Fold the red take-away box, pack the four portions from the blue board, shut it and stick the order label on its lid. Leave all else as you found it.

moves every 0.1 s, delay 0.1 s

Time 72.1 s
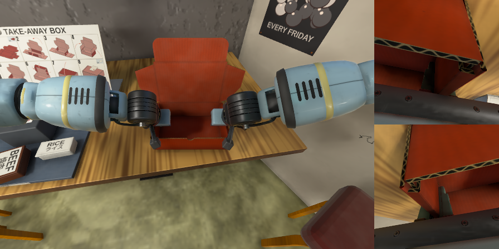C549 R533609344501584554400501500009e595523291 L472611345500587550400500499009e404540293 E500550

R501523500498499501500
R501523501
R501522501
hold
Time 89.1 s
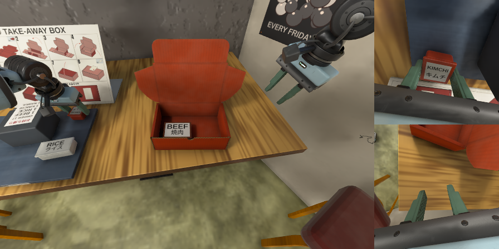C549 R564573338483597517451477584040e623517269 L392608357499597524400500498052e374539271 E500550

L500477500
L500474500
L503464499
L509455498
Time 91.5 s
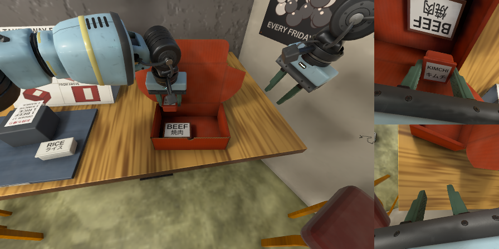C549 R564573338483597517451477584040e623517269 L485590351500597524400500499052e421528297 E500550

L500502501
L500512501
L500522500e501507501
L500528500
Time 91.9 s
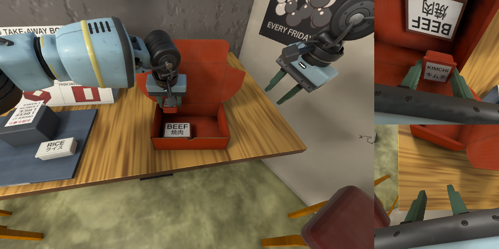C549 R564573338483597517451477584040e623517269 L485594351500597524400500499052e420529297 E500550

L500527500
L499524500
L500520500
L500518500
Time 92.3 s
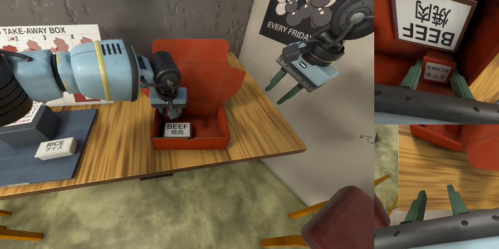C549 R564572338483597517451477584040e623517269 L485605351500597524400500499052e421534297 E500550

L500517500
L500510500
hold
hold
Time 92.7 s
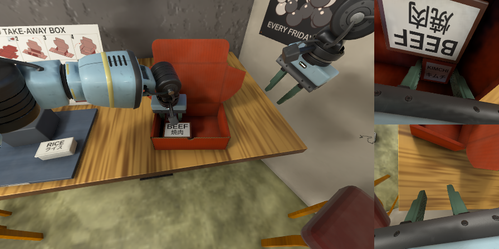C549 R564573338483597517451477584040e623517269 L485610351500597524400500499052e422538298 E500550

hold
hold
L500500500500500500508
hold
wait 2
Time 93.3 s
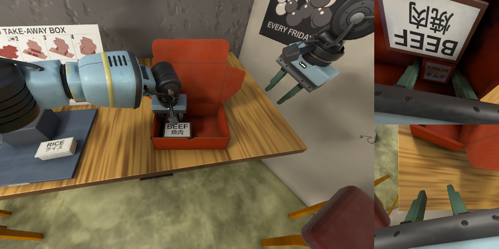C549 R564573338483597517451477584040e623517269 L485610351500597524400500499060e422538298 E500550

L500491500
L500475500
L499460497
L499452493
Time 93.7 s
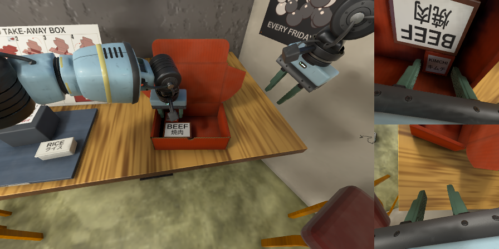C549 R564573338483597517451477584040e623517269 L485603351500597524400500499060e421535297 E500550

L491454490500499500500
L476462489500497500500
L461476489499495500510e466483487
L452490491499495500500
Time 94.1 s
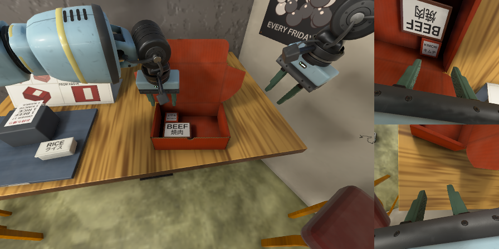C549 R563573338483597517451477584040e622517269 L478585347499597525400500496060e414525295 E500550

L449499492500494500500
L447501492500494500500
L447500493500494500500
L447500493499494500500
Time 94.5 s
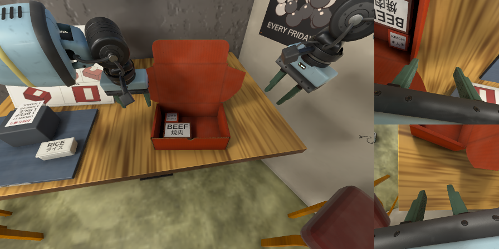C549 R564573338483597517451477584040e623517269 L456584343497597524401501487070e396524287 E500550

L447501492499494501500e466501475
L447501492500494501500e468500473
L447500492500494500500
L448500493500494500500
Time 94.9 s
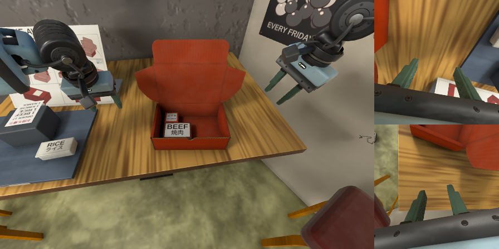C549 R564573338483597517451477584040e623517269 L432584340495597524402500478070e381525276 E500550

L447500493500494500500
L447500493499494500500
L447500493499493500500e480503472
L448501493500493501500
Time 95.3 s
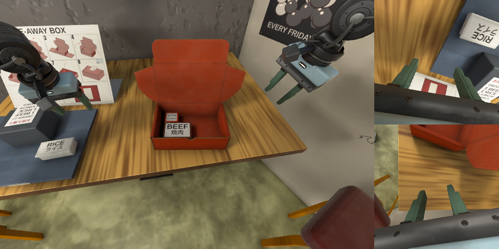C549 R564573338483597517451476584040e623517269 L409584337493597523405500470070e369528263 E500550

L448500492500494501500
L447500492500494500500
L447500493500494500500
L448500493500494500500
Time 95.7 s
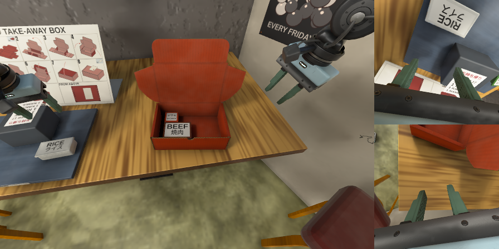C549 R564572338483597517451476584040e623517269 L386584333491597522408500461070e362530251 E500550

L448500493500494500500
L447501493500494500500
L447501493500494501500e496501486
L447500492500494501500
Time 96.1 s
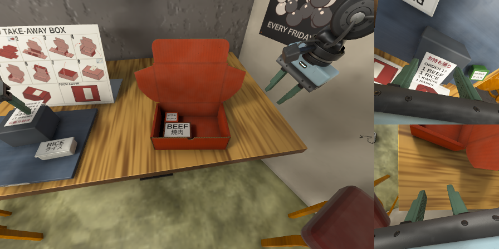C549 R564572338483597517451476584040e623517269 L363584330489597521412500453070e358534243 E500550

L448499493500494500500
L447501492500494500500
L448501493500494501500
L447500493500494501500
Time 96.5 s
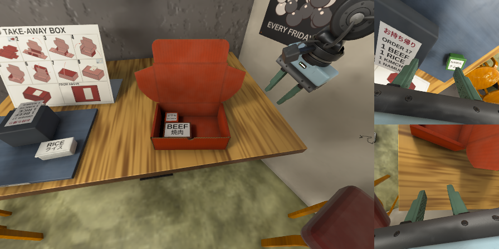C549 R564573338483597517451477584040e623517269 L340585326487597520416500445070e357534239 E500550

L459499495500495500500
L481500497
hold
hold
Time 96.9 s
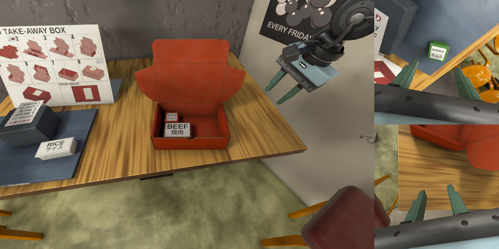C549 R564573338483597517451477584040e623517269 L326585324486597519420501441070e357535240 E500550

hold
L498507500
L496515499
L495526502
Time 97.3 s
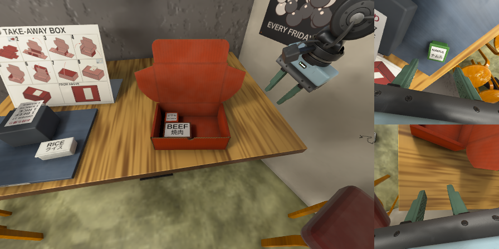C549 R564573338483597517451477584040e623517269 L326587324486597519420500441070e357535240 E500550

L495534505
L495538507e504506511
L495536507500500500497e505505513
L496528507
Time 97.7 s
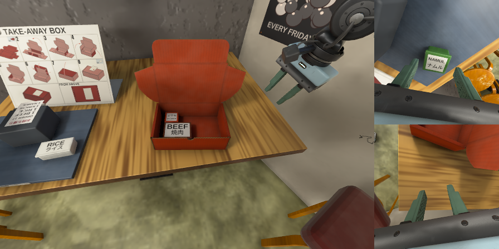C549 R564573338483597517451476584040e623517269 L324601327486597519420500440069e358538244 E500550

L497519504500500500497
L499509502
L500503501500500501497
L500500500
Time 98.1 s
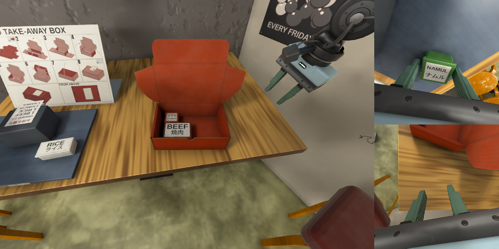C549 R564573338483597517451477584040e623517269 L323608328486597519420500440061e360540248 E500550

L500500500500500500497
hold
L500500500500500500497
hold
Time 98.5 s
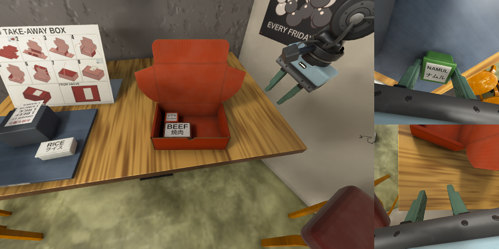C549 R564573338483597517451477584040e623517269 L323608328485597519420500440055e360540248 E500550

L500500500500500500497
hold
L500500500500500500497
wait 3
L500498500
L500490500
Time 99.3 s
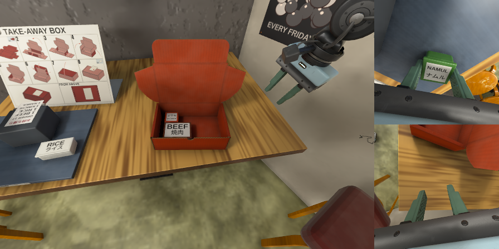C549 R564573338483597517451477584040e623517269 L323608328485597519420500440052e360540248 E500550

L500481500
L500477500
L501474500
L503463500
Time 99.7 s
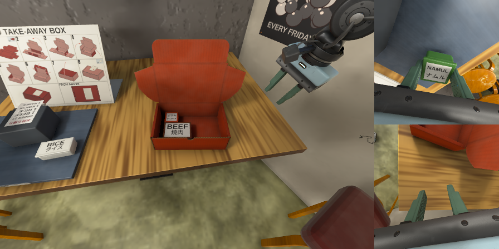C549 R564573338483597517451477584040e623517269 L323602328485597519420500440052e359538247 E500550

L509455501500501500500
L526463502500503500500
L543479503500504500500
L552491505500505500500e498496493
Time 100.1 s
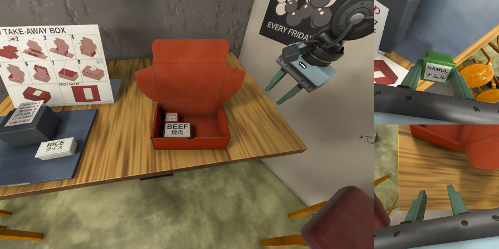C549 R564573338483597517451477584040e623517269 L328586329486597520418500442052e358534244 E500550

L555497505500506500500e500495496
L556498504500506500500
L556498504500506500500
L557498505500506499500
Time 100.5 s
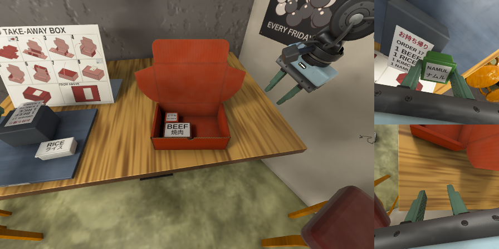C549 R564573338483597517451477584040e623517269 L351583330487597521414499449052e358533242 E500550

L556499505500505499500
L556498505500505500500
L555498504499506500500e509492519
L555499504499507500500e511489521
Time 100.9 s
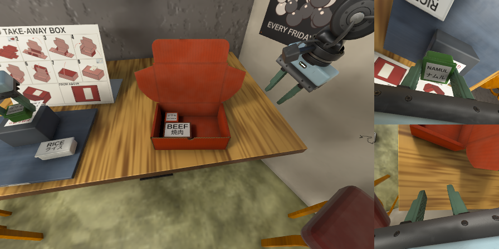C549 R564573338483597517451477584040e623517269 L376582333489597522410499456052e360531247 E500550

L555500505500507501500
L555500505500506501500
L555500505500506501500
L555500505500507501500e522490530
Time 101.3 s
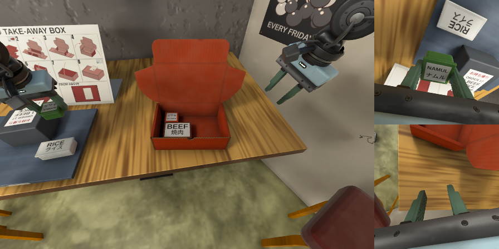C549 R564573338483597517451477584040e623517269 L400582335489597522406498465052e365528257 E500550

L556500505500507501500
L555499505500506501500
L555501505499506501500
L555501505500506500500e531494529
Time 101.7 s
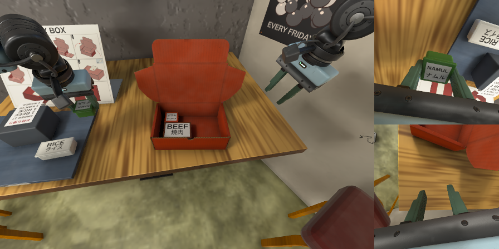C549 R564573338483597517451477584040e623517269 L424582337490597523403496474052e375524270 E500550

L556502505500507499500e533493527
L556501505500507498500e534495525
L556502505500506498500e536498524
L556502504500506498500e538500523
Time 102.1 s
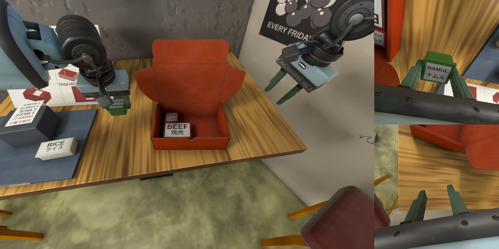C549 R564573338483597517451477584040e623517269 L449582339493597523401496484052e390521282 E500550

L556501504500506499500e540500521
L555502505500506499500e540501518
L556503506501506498500e542502516
L555505509501506498500
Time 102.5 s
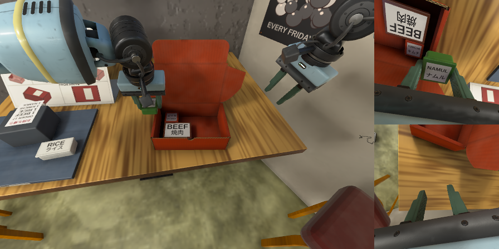C549 R564573338483597517451477584040e623517269 L473583341496597523400498493052e408522292 E500550

L552509514500504499500
L548514522
L541516526
L524511517
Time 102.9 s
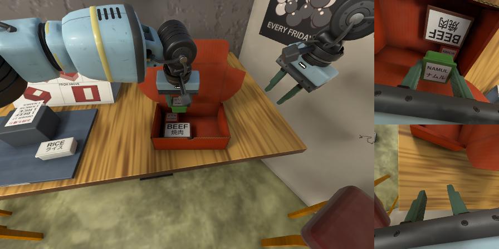C549 R564573338483597517451477584040e623517269 L496587347499597523400500498052e429526297 E500550

L507504506
hold
L498500500501501500500
hold
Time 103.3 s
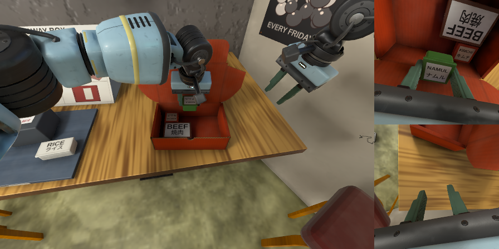C549 R564573338483597517451477584040e623517269 L502590352499597524400500498052e437529298 E500550

L500499501
hold
hold
L500512499
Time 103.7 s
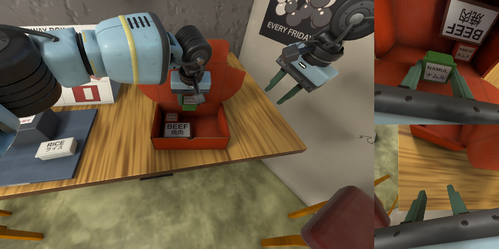C549 R564573338483597517451477584040e623517269 L502590352500597524400500499052e437529298 E500550

L500524499
L500529499
L500527500
L500524499
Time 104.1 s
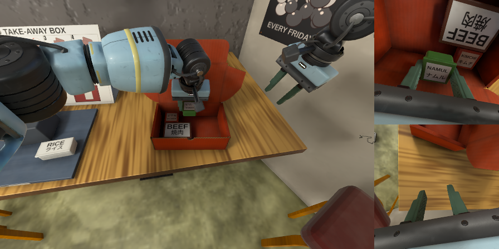C549 R564573338483597517451477584040e623517269 L502598351499597524400500499052e437533299 E500550

L500520500
L500518500
L500517500
L500510500
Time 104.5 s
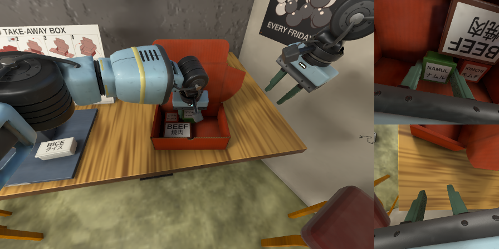C549 R564573338483597517451477584040e623517269 L502608351499597524400500499052e438538299 E500550

hold
hold
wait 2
L500500500500500500508
hold
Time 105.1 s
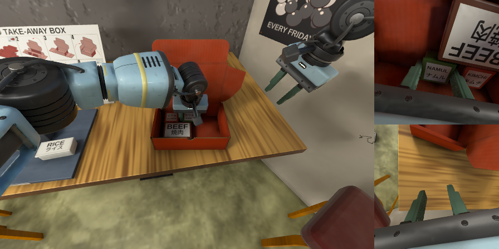C549 R564573338483597517451477584040e623517269 L502610351499597524400500499052e438540299 E500550

hold
hold
L500491500
L500475500
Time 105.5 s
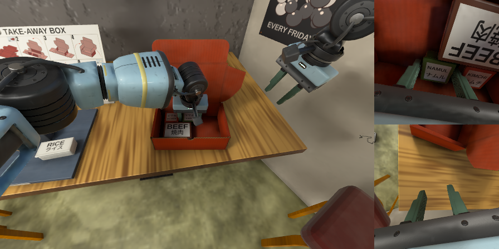C549 R564573338483597517451477584040e623517269 L502610351499597524400500499060e438540299 E500550

L500460497
L499452493e492470497
L492454489499497500500e486471496
L480463487498493499500e479475495
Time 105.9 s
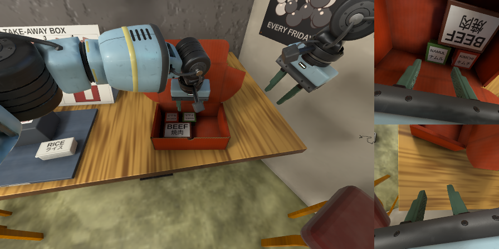C549 R564573338483597517451477584040e623517269 L501593349500597525400500499060e436531298 E500550

L468478486496487499516e471484495
L458489487495480498500
L452499486493477498500
L450500486493476498500
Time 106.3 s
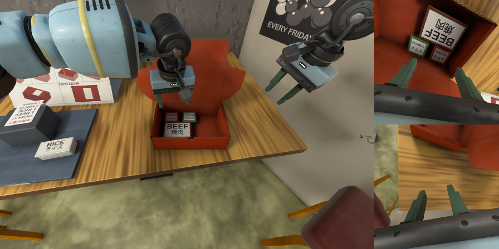C549 R564573338483597517451477584040e623517269 L486584343497598518403501476076e423523296 E500550

L449501486494477498500
L448501486494477498500
L449501486494477497500e458500482
L449501486495478497500e458501479
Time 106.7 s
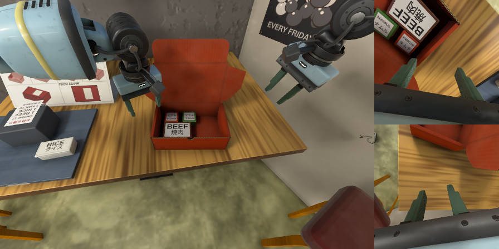C549 R564572338483597517451476584040e623517269 L464584337496600507417501444076e405524291 E500550

L450501486496478496500e458503476
L450502486496478495500e460504474
L450501486496478495500
L451501486496478495500
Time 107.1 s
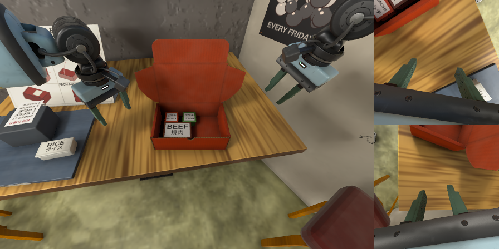C549 R564573338483597517451476584040e623517269 L442585331502600501440502420076e387525280 E500550

L451501486496478495500
L451501486497478495500
L451501487498478495500
L451501487499478494500e473507461
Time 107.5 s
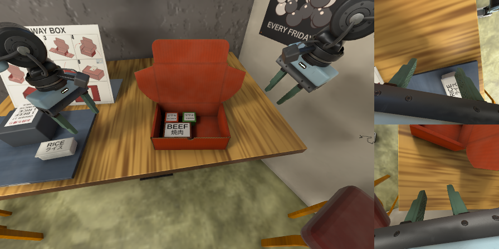C549 R564573338483597517451477584040e623517269 L421585325510599498470501404076e371529266 E500550

L451501487499478494500
L451501486499478494500
L451502486499479495500
L451501487500478495500
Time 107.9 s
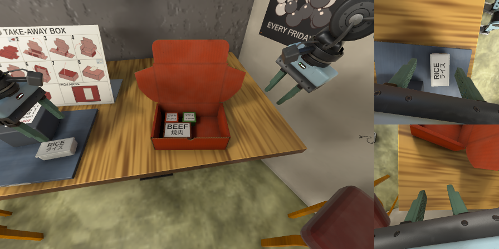C549 R564573338483597517451476584040e623517269 L399586319519598502504501400076e361533249 E500550

L463500490500483495500
L482500495
hold
L501501501500500501500
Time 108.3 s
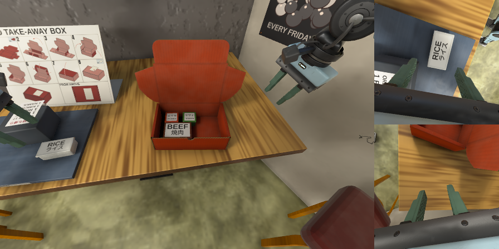C549 R564573338483597517451477584040e623517269 L387586316524597506522500403076e356536238 E500550

hold
hold
L506507496
L511515493500499500500
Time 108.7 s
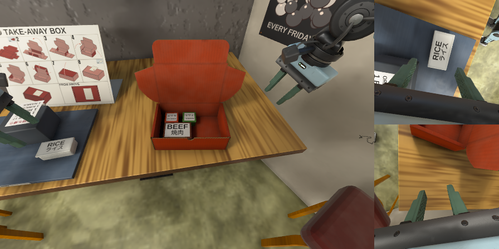C549 R564573338483597517451477584040e623517269 L387587316524597506523500403076e356536238 E500550

L511525495
L510533499
L509537502
L509536502500500500497
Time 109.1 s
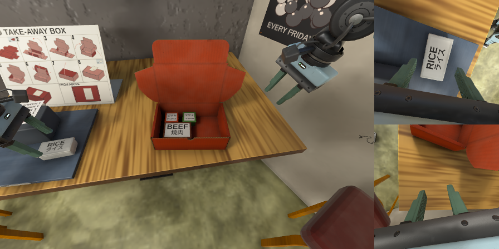C549 R564573338483597517451477584040e623517269 L392599314523597506524500403076e356538237 E500550

L507529502500500500496e502502509
L505519501500500500497e502499507
L502509501
L501503500500500500497
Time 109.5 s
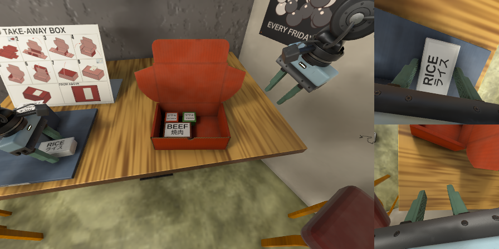C549 R564573338483597517451477584040e623517269 L394609315523597506524500403070e357539240 E500550

hold
L500500500500500500497
hold
L500500500500500500497
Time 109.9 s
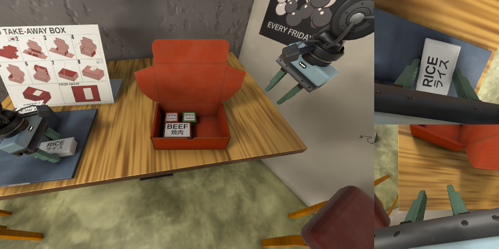C549 R564573338483597517451477584040e623517269 L394610315523597506524500403064e357539241 E500550

hold
L500500500500500500497
hold
L500500500500500500497
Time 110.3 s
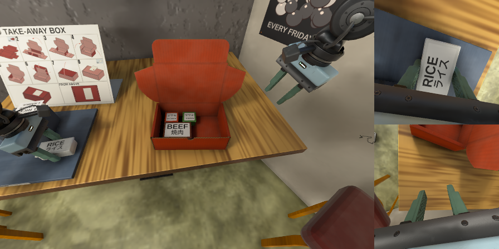C549 R564573338483597517451477584040e623517269 L394610315523597506524500403058e357539241 E500550

hold
L500500500500500500497
hold
L500500500500500500497
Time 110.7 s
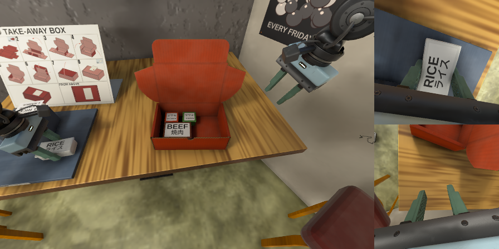C549 R564573338483597517451477584040e623517269 L394610315523597506524500403052e357539241 E500550

hold
L500500500500500500497
hold
L500500500500500500497
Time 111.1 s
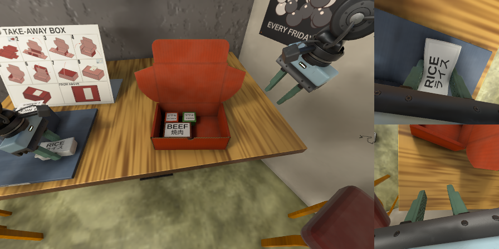C549 R564573338483597517451477584040e623517269 L394610315523597506524500403047e357539241 E500550

hold
L500500499500500500497
hold
L500500500500500500497
